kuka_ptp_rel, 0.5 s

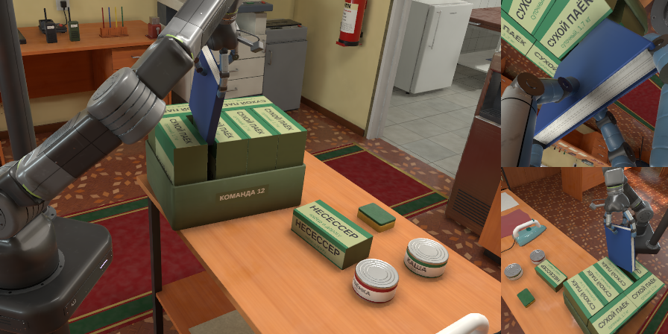R joints 1 50 106 65 142 -101 47, 296 411 436, -24 31 -92, -79 -61 0, 17, tips 0 -18 145, 76 1 148, 0 15 146, -76 0 147. Camera 618 -671 796, -17 86 -48, 97 22 6

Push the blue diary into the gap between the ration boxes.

PTP_REL {A1 -5.13, A2 -1.27, A3 -5.87, A4 3.89, A5 -3.36, A6 1.49, A7 2.97}
GRIP(2.3)
